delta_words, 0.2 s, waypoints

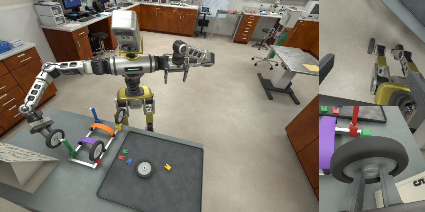R -574 725 497, 69 56 -46, -24 -42 -87, 23. L 121 495 782, 0 100 0, -97 0 -22, 110. Base. Camera 883, 3 67 74, 100 -5 0

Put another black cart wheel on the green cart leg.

R right 7 near 1 close 23 L right 0
